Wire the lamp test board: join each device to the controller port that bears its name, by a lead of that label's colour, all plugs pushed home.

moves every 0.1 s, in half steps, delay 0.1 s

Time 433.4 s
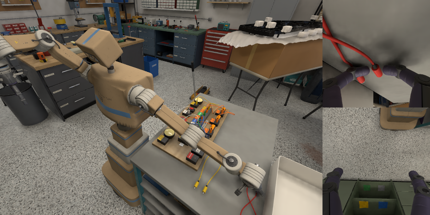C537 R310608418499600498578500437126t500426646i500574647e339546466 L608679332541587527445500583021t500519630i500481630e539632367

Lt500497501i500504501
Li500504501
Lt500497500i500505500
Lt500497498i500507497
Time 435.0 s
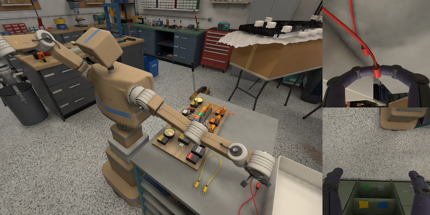C537 R310608418499600498578500437126t500426646i500574647e339547466 L608659332541587527445500584008t500513630i500489630e542624367

L500470504t500490494i500515492
L500490502
hold
hold
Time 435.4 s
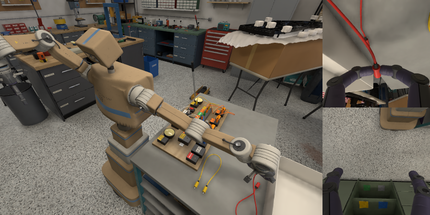C537 R310608418499600498578500437126t500426646i500574647e339547466 L608652332540587527445500583008t500513630i500489630e542620366

hold
hold
R500490504e504492496 L498488504e500490498
R500474504e504478496 L500476504e500476498
R500458504e506462495 L500458504e500460498
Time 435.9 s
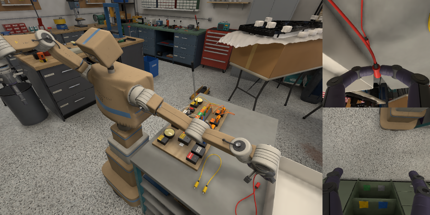C537 R310608418499600498578500437126t500426646i500574647e339546466 L608651332541587527445500583008t500513630i500489630e542620366

R500448504e509456491 L500446504e500450498
R498440504e515454486 L498438504e502444498
R498444504e509456489 L498444504e500448498
R500450502e505456493 L498446504e500448498
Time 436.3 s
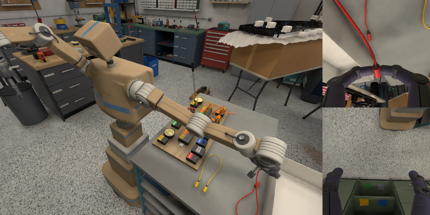C537 R310598418498600498578500437126t500426646i500574647e341537465 L608642332541587527445500583008t500513630i500489630e543610366

R500454502e503458494 L498452504e500452498
R500452502e504456496 L498450504e500450498
R498450504e504454498 L498448504e500450498
R498456504e502456496 L500452504e500452498
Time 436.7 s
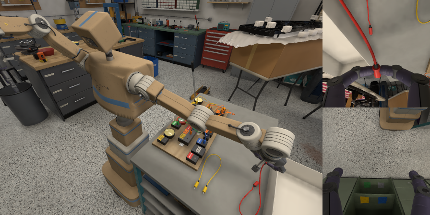C537 R310586417498600498578500437126t500426646i500574647e341525465 L608630332541587527445500583008t500513630i500489630e543598367

R498466504e494460501 L500464504e498458498
R500482504e496476500 L498480504
hold
hold
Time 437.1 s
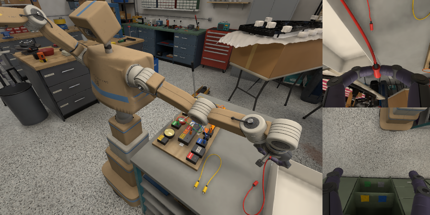C537 R310581418498600498578500437126t500426646i500574647e340519465 L608624332541587527445500583008t500513630i500489630e543592367

hold
hold
hold
hold
hold
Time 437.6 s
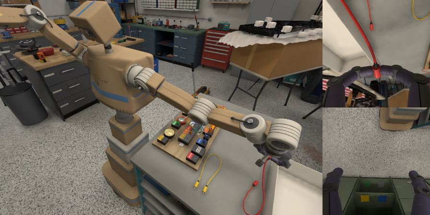C537 R310581418498600498578500437126t500426646i500574647e341520465 L608625332541587527445500583008t500513630i500489630e543593367

B494500500
B483499500
B470498501
B457497501
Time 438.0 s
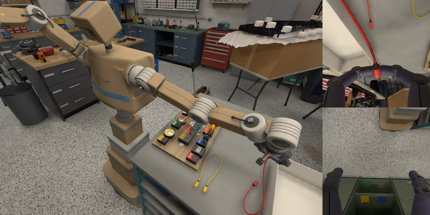C537 R313581422499600499578500437126t500426646i500574647e344519471 L611625336541587527445500583008t500513630i500489630e547593372

B446496502
B440496502
B434496502
B433496502
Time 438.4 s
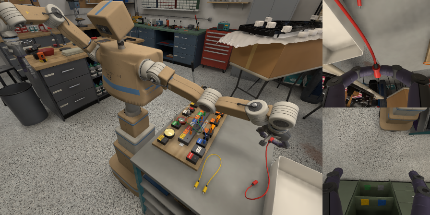C537 R325581439499600498578500438126t500426646i500574647e354519485 L624624355540587527444500583008t500513630i500489630e557593387

B435496502
R498500502 B439496502
B448496501
B458497501
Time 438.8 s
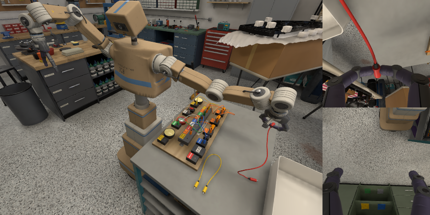C537 R341581460498600498579500438126t500426646i500574647e369520506 L640625378540587527444500583008t500513630i500489630e572593409

B470498501
B484499501
L496496498
hold
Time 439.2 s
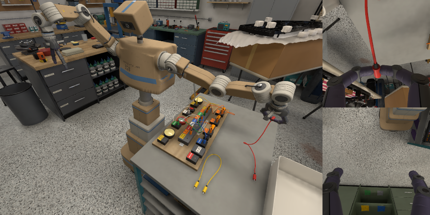C537 R347581469498600498579500438126t500426646i500574647e377520516 L646625387540587527444500583008t500513630i500489630e580593420

hold
hold
hold
hold
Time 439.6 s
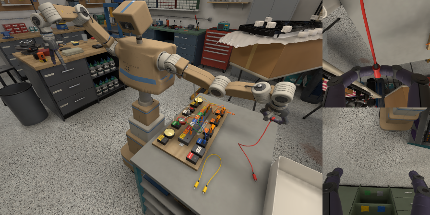C537 R346581468499600498579500438126t500426646i500574647e377520516 L645624386540587528444500583008t500513630i500489630e580593420

R500500504
hold
hold
hold
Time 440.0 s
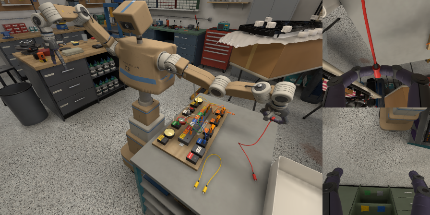C537 R346581468499600498579500438126t500426646i500574647e377520516 L645624386540587528444500583008t500513630i500489630e580593420

hold
hold
L492500505482494486500
L487504507463488472500
L485510514452484467500i500516490
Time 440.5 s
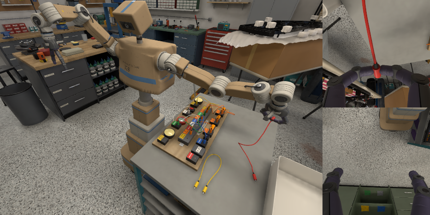C537 R346581468499600498579500438126t500426646i500574647e376520516 L645625386545586522442510581008t500513630i500489630e581602427

L485508514448484467500t500487492i500519488
L485508514445484469500t500485490i500522485
L485506512441486472500t500483489i500525482
L487506509439488474500t500483488
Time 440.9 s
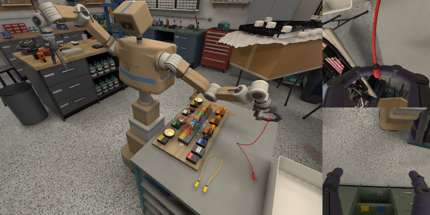C537 R346581468499600498579500438126t500426646i500574647e377520516 L643626387561579500441546566008t500513630i500489630e580614439

L489506509441490478500t500485490i500523484
L489506509440492482500i500522485
L489506509436494482500t500488492i500519488
L489504511436498484500t500486490i500522485
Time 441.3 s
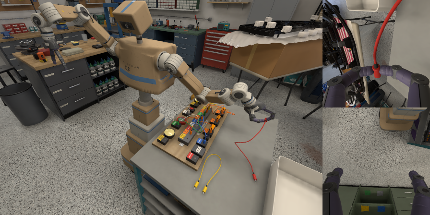C537 R346581468499600498579500438126t500426646i500574647e377520516 L640628388575560471448580530008t500513630i500489630e567633452

L489504511436500486500t500484489i500525482e330582427
L489504511439502490500t500482487i500527479e340546412
L487508509441504492500t500480485i500529476e384514425
L479510510443504498500e419502452
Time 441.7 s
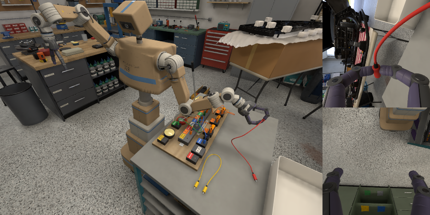C537 R346581468499600498579500438126t500426646i500574647e377520516 L638628389579536450454589491008t500513630i500489630e537644437

L467512511446500504500
L453506517449488513500
L438502520458470522500t500481487i500528479
L434496519465460530500t500481486i500528478e369440399
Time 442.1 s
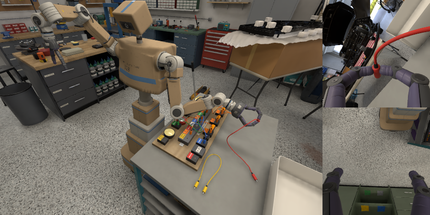C537 R347581468498600498579500438126t500426646i500574647e377520516 L632630391580520443452579461008t500513630i500489630e526645433

L433494517467456532500t500480485i500529476
L438494518465452530500
L440494520465450528500
L442494518464450526500
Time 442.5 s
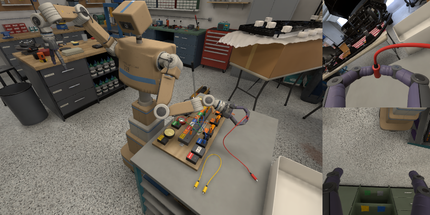C537 R346581468498600498579500438126t500426646i500574647e377520516 L619629395589525463455555429008t500513630i500489630e500629413

L441490516464450522500
L441490516464450518500
L439492516461448514500
L434492519463446510500
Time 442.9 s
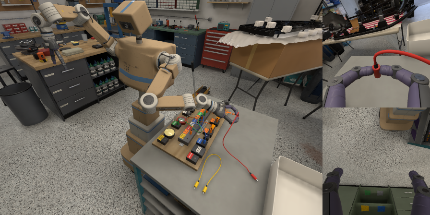C537 R346581468498600498579500438126t500426646i500574647e377520517 L606628399594532487478528406008t500513630i500489630e485607404

L428492519462446506500
L420494522470444505500e451426517
L410496525485442508500e465424512
L404498526497438510500e482422502
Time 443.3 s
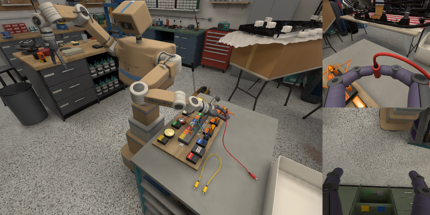C537 R346581468498600498579500438126t500426646i500574647e377519517 L591628403592537514514502401008t500513630i500489630e474592407

L408502524503436510500e506428483
L416506523505436510500
L418512522507434507500
L424528522507440505500
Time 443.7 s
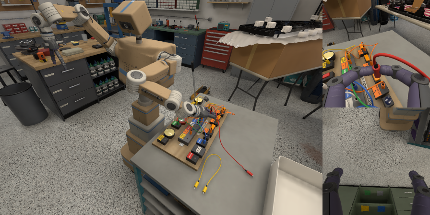C537 R346581468499600498579500438126t500426646i500574647e377519517 L572628409575543551555503417008t500513630i500489630e473577405

L430550519506452503500
L447564515504468504500
L473564511502484504500
L493546507
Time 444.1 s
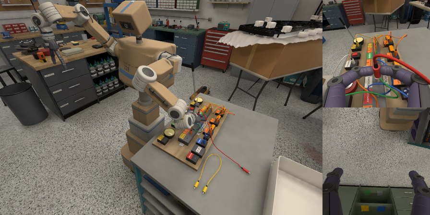C537 R346581468499600498579500438126t500426646i500574647e377519517 L556639414551541575581507441008t500513630i500489630e486572397

L500522504t500481486i500528478
Lt500482488i500526482
Lt500486490i500521486
Lt500489493i500516491
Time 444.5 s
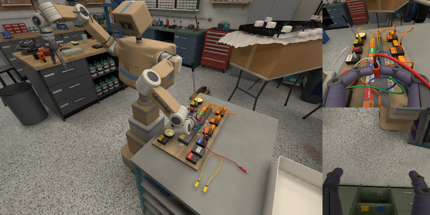C537 R346581468499600498579500438126t500426646i500574647e377519517 L555644414550541576581508442008t500513630i500489630e487574396

Lt500490494
hold
L502498502
hold
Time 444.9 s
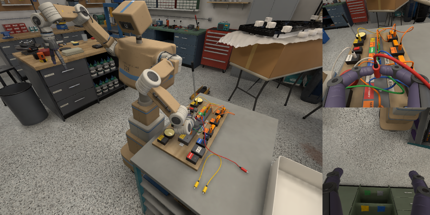C537 R346581468499600498579500438126t500426646i500574647e377519517 L556644414550541576581508442008t500513630i500489630e487574396

hold
hold
L497514494
L494534484498498498500
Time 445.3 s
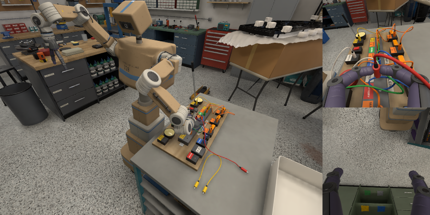C537 R346581468499600498579500438126t500426646i500574647e377519517 L556644414550541576581508442008t500513630i500489630e487574396

L496552484
L497560490498500500500t500488493i500517490
L498556498
L498544502t500486491i500520487
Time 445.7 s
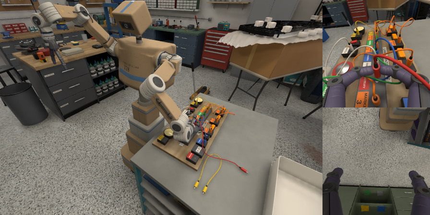C537 R346581468499600498579500438126t500426646i500574647e377519517 L555654411550541576582507443008t500513630i500489630e492579393

L500522504t500487491i500520488
Lt500489493i500516491
L500498502498500500500
hold
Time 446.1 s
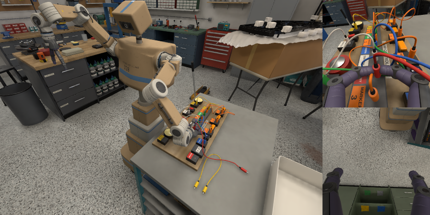C537 R346581468499600498579500438126t500426646i500574647e377519517 L555660411550542576581507442008t500513630i500489630e495583393

hold
L500498504
L500500504
L500500504
L500500504
L500500504
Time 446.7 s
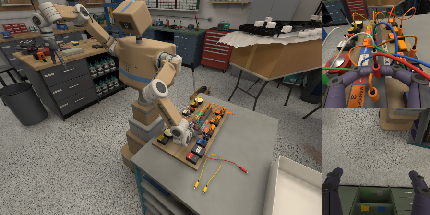C537 R346581468499600498579500438126t500426646i500574647e377519517 L555661411550542576581507442008t500513630i500489630e495584393

L500502502
hold
L500496502t500488492i500518489
Lt500486491i500520487
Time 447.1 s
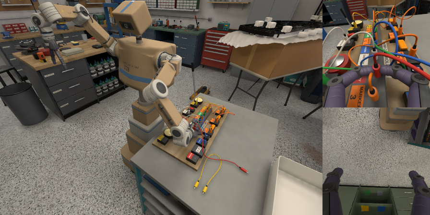C537 R346581468499600498579500438126t500426646i500574647e377519517 L555661411550542576581507442008t500513630i500489630e495584392

hold
L500498504
hold
hold
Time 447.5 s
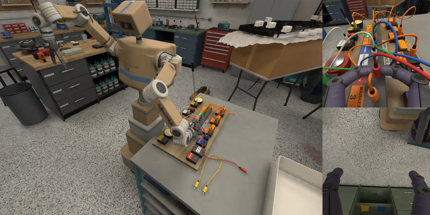C537 R346581468499600498579500438126t500426646i500574647e377519517 L555661411550542576581507442008t500513630i500489630e495584392

Lt500487492i500519488
L500496504t500490493i500516491
hold
L501496508
L503496512
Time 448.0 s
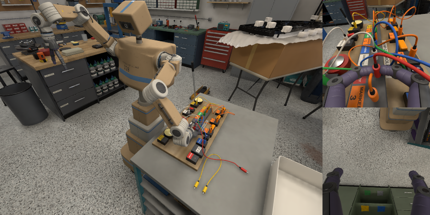C537 R346581468499600498579500438126t500426646i500574647e377519517 L555661411550542576581507442008t500513630i500489630e495584393

L504496516
L503498514
L503498514
L505496514
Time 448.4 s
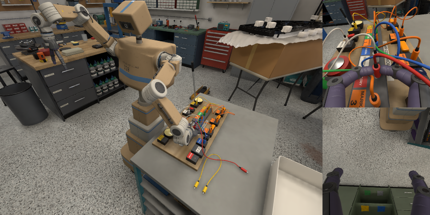C537 R346581468499600498579500438126t500426646i500574647e377519517 L556661413550542576581507442008t500513630i500489630e494584393

L506496516
L504496516
L503496514
L505498512
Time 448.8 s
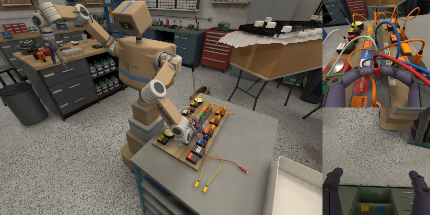C537 R346581468499600498579500438126t500426646i500574647e377519517 L557661416550542576581507442008t500513630i500489630e493584393

L507498511
L505496510
L503496508
hold
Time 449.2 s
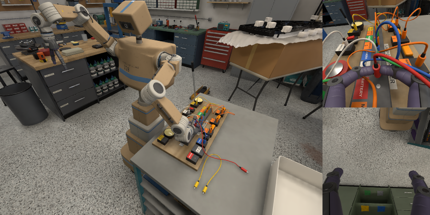C537 R346581468499600498579500438126t500426646i500574647e377519517 L558661417550542576581507442008t500513630i500489630e492585394

L500498502
L496496496
L493496495
L493496493
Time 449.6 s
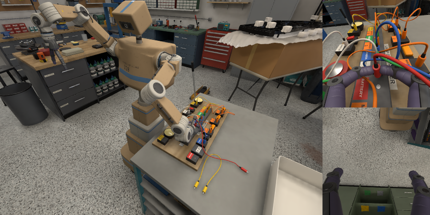C537 R346581468499600498579500438126t500426646i500574647e377519517 L558661417550542576581507442008t500513630i500489630e492585394

L493496493
L493496493
L493498493
L493498493
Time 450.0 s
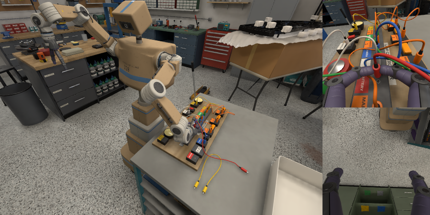C537 R346581468499600498579500438126t500426646i500574647e377519517 L556661415550542576581507442008t500513630i500489630e493584393

L495498494
hold
L498496502
hold
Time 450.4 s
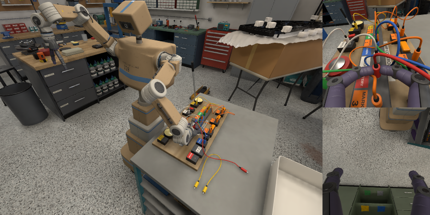C537 R346581468499600498579500438126t500426646i500574647e377519517 L555661413550542576581507442008t500513630i500489630e493584393

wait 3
L500498504
hold
L502498504
L500500504
L500502504
L500504504
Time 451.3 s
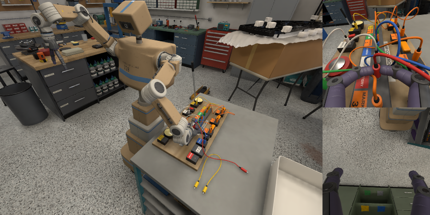C537 R346581468499600498579500438126t500426646i500574647e377519517 L555661414550542576581507442008t500513630i500489630e493584393

L500504504
L500504504t500488493i500517490
L500506504500502502500t500486491i500520487
L502506504t500484490i500523485
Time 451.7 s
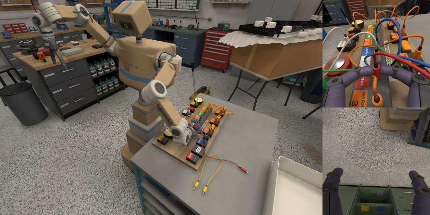C537 R346581468499600498579500438126t500426646i500574647e377519517 L555662414550542576581507442008t500513630i500489630e494585393

L500506504t500483488i500525482
L500496502t500481486i500528479
hold
hold
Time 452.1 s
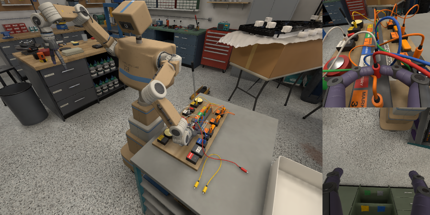C537 R346581468499600498579500438126t500426646i500574647e377519517 L555663414550543575581507442008t500513630i500489630e493585393

hold
hold
hold
L500498504t500484489i500524484
L500502504t500487492i500519489
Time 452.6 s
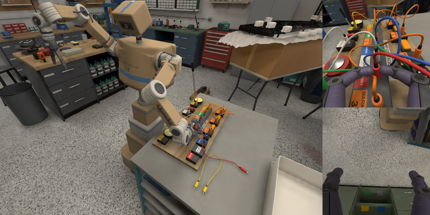C537 R346581468499600498579500438126t500426646i500574647e377519517 L555662414550542575581508442008t500513630i500489630e493585393

L500504504t500490493i500516491
L500508502t500487492i500519489
L500512502t500485490i500521486
L500514502t500483489i500524483
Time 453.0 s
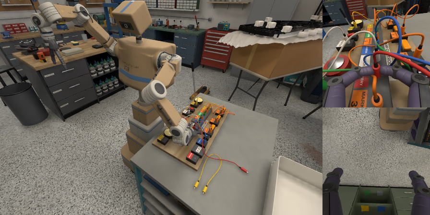C537 R346581468499600498579500438126t500426646i500574647e377519517 L555663414550542575581507442008t500513630i500489630e494585393

L500512504t500482487i500526480
L500512504t500480486i500529478
L500516504t500479485i500530477
L500518504
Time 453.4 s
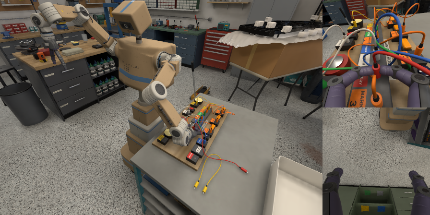C537 R346581468499600498579500438126t500426646i500574647e377519517 L555664414551542575581507442007t500513630i500489630e494586393

L500520504
L500498502500500502500
hold
hold
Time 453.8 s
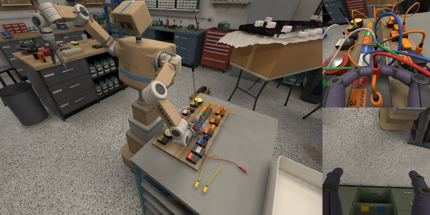C537 R346581468499600498579500438126t500426646i500574647e377520517 L555664414550543575581507442007t500513630i500489630e494586393

hold
hold
hold
L500498502
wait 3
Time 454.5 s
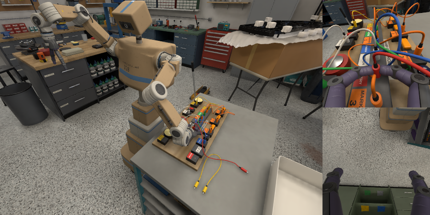C537 R346581468499600498579500438126t500426646i500574647e377519517 L555664414550542576581507442007t500512630i500489630e494586393

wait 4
Lt500480485
Lt500487490i500521485
L500500504t500500497i500503496
Lt500509500i500491500
Lt500510502i500488501
Lt500510502i500488502
Lt500504500i500491501
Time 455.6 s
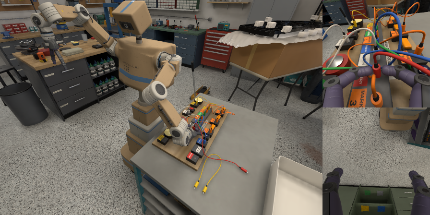C537 R346581468499600498579500438126t500426646i500574647e377519517 L555664414550542575581508442020t500519630i500483630e494586393

Lt500500499i500494501
hold
hold
Li500500501
